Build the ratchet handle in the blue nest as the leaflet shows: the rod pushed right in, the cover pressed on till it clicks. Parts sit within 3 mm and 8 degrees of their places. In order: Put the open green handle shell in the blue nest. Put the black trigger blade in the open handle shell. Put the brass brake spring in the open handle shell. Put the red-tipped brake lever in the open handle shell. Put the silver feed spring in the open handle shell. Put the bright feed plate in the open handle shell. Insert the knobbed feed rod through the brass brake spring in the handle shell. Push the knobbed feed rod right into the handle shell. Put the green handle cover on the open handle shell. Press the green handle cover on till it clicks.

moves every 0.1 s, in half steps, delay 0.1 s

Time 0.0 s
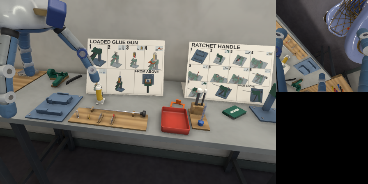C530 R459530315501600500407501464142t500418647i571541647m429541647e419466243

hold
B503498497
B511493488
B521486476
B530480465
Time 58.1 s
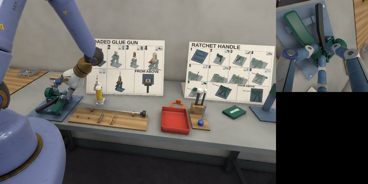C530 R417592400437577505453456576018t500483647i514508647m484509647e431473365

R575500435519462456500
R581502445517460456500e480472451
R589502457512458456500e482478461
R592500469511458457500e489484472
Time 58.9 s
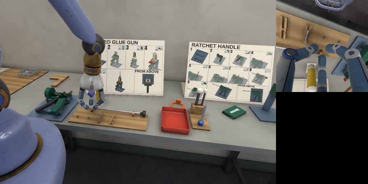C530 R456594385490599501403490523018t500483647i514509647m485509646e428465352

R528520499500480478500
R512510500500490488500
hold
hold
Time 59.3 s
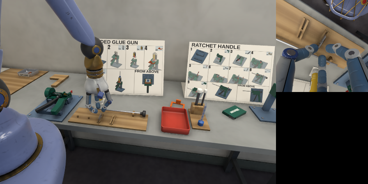C530 R460596385499600501401499513018t500483647i514509647m485509646e427466353

R500514500
R500530500497500499500
R500532500
R500526500
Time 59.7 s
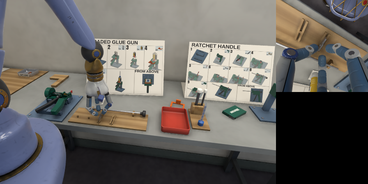C530 R460601385500600499401500513018t500483647i514509647m485509646e429469358

R499514498
hold
hold
Rt500504500i498498500m502499500
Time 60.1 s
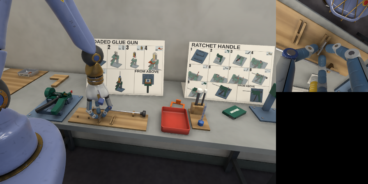C530 R460603385500600500401500513018t500483647i514509647m485509646e430469359

Rt500506500i496497500m504498500
hold
Rt500506500i495498500m504497500
Rt500506500i495498500m504497500
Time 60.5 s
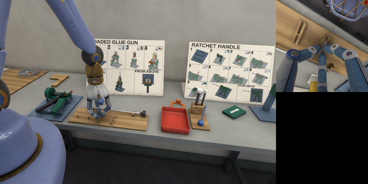C530 R460603385500600500401500513008t500489647i511506647m489507646e430469359

Rt500501499i495497499m504497500
Rt500503498i497497498m502498498
Rt500505497i497497497m503497497
Rt500506498i497497498
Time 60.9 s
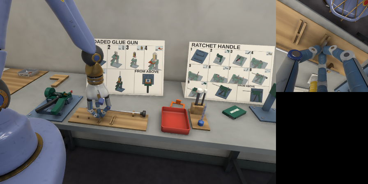C530 R460603385500600500401500513004t500489647i508505646m492506646e430469359

Rm502498499
R500500500
hold
hold
R498478501
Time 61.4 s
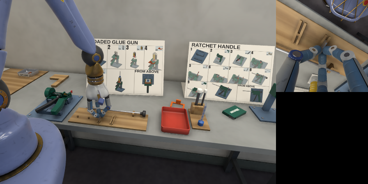C530 R460603385500600500401500513003t500490647i507506646m492506646e430469359

R495456503
R487452509
R477460515
R460468526
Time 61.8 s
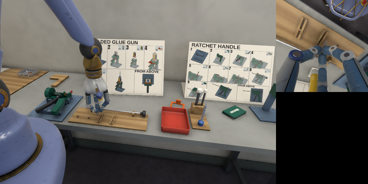C530 R458595386500600500401500513003t500490647i507506646m492506646e425465352

R443476537
R426486548
R414496555498502501500e458506516
R411500558e455510522
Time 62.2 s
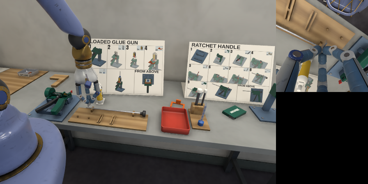C530 R444590395500600499401500513003t500490647i507506646m492506646e417465352

R409502559
R411502558
R413502557
R413502557
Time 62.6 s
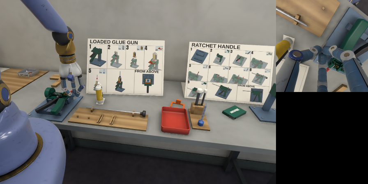C530 R424591408500600499401500514003t500490647i507506646m492506646e407468357

R417502552t500506497m501497499
R436500541
R455500529
R477500515t500505498i497497498m503497499
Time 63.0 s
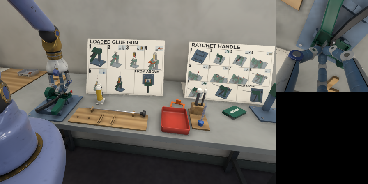C530 R407591418500600499401500514003t500491647i507506646m492506646e401472361

hold
hold
hold
R500500500
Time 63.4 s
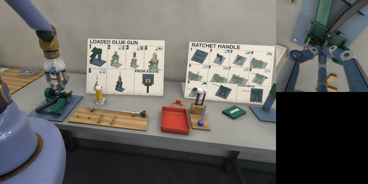C530 R405591419499600499401500514003t500490647i507506646m492506646e401472361

hold
R500502500501500497500
R499506503502498492500
R499510503502498489500
R498514501
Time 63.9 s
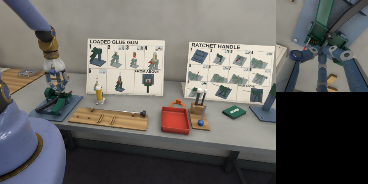C530 R405592419503600500401503513003t500490647i507506646m492506646e398472361

R497512499
R496506500
R493502500
R488500500
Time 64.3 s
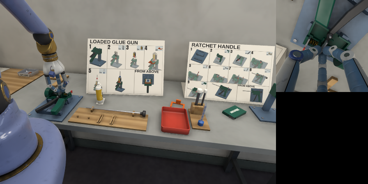C530 R405594419505600501401505513003t500490647i507506646m492506646e397473362

R487500499
R491500494i498496498
R496502493
R501506497
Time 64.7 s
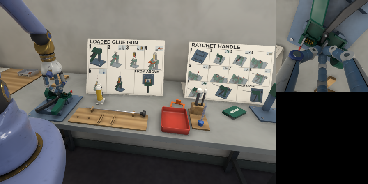C530 R402595418505600501401505513003t500490647i507506646m492506646e396473362

R500508500500502500500
R498504501500506500500e487506501
R498500501500506500500e488504500
R498500504500504500500
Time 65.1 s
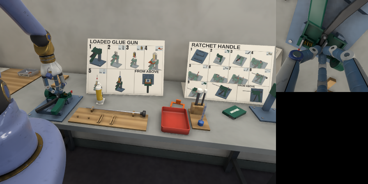C530 R402596418505600500401505516003t500490647i507506646m492506646e395474362

R500500504
R502500506
R502500506506498498500
R502504499515492497500
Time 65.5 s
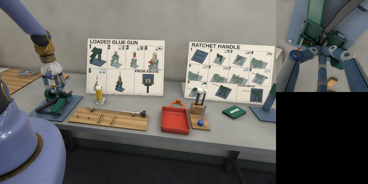C530 R402596420505600501402505517003t500490647i507506646m492506646e394474362

R500504496515492497500
hold
hold
hold
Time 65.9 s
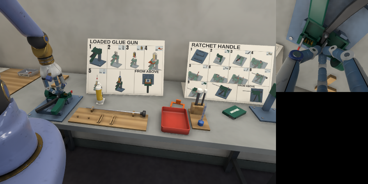C530 R402597420506599509401505513002t500490647i507505646m492506646e395473360

hold
Rt500502499i499499499m501499499
Rt500499500i499500500m501500500
Ri501500500m499500500
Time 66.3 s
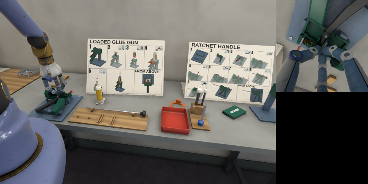C530 R402597420506599509401505513003t500490648i507506646m492506646e395473360

Rt500499500i502501500m498501500
Rt500498500i503501500m497501500
Rt500497500i503501500m497502500
Rt500496500i503501500m497502500
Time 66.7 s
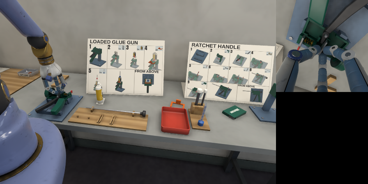C530 R402597420506599509401505513007t500488648i509507646m490507646e395473360

Rt500496500i501501500m499501500
R502500499t500496500m499500500
Rt500496500
hold
Rt500495502
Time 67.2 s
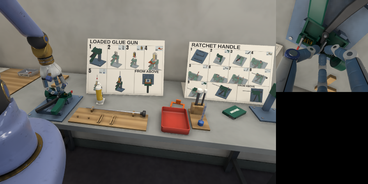C530 R402597419506599509401505513011t500486646i511508646m488508646e395473360

hold
hold
R502474499
R504448500t500495502
R510430501500504500500t500499500
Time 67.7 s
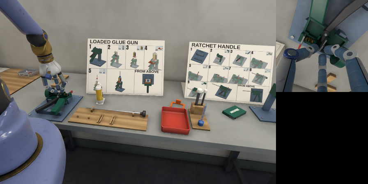C530 R403591419506599509401505513014t500482648i511508646m488508646e396470357

R517426501500510500500t500499499i504501500m497501500
R536432500498518501500t500495499i509504500m492504500
R555444500498526504500t500489499i513506500m488506500
R568464501498532504500t500486499i515508500m486507500
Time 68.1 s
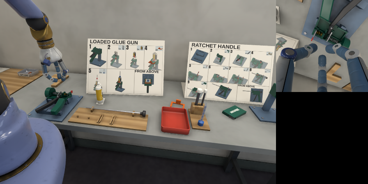C530 R410576420506600508404503526027t500477647i518511646m482511646e402465349

R571482499497534502500t500490500i511506501
R572492501497534502500
R573498503498534504500
R574500500498536504500i501500500m499501500e510508522
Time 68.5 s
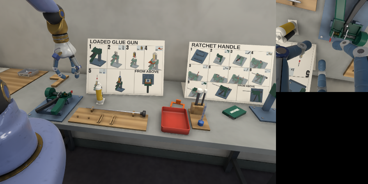C530 R426574420504600504413502550049t500467647i528517647m472516646e406466352

R574500500498536504500e508510523
R572500501498534504500
R572500501499534503500
R569504500499534503500
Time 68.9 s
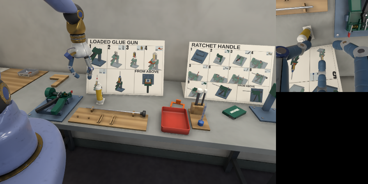C530 R442574420502600502430500571050t500467647i529516647m472517646e409468357

R565506501498534504500
R552512500497530502500
R536518500498526501500
R517512501500516500500
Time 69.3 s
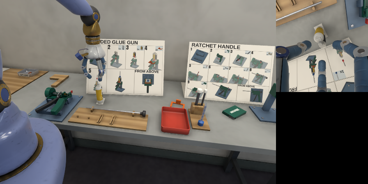C530 R453577420500600500448500586050t500467647i529516647m472517646e413472364

hold
hold
R500500500
R500502500
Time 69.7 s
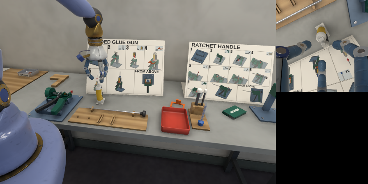C530 R454577420500600500450500587050t500467647i529516647m472517646e413472364

R500516500
R500530500
R503536501
R502536499
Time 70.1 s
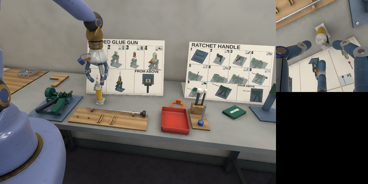C530 R454583420500600500450500587050t500467647i529516647m472517646e413474367

R499536498
R500536500e497516521
R500534500
R500530500
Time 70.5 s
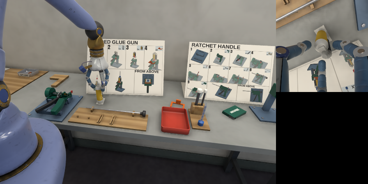C530 R454591420500600500450500587050t500467647i529516647m472517646e413477372

R500516500
R500506500
hold
Rt500503500i497499500m502499500
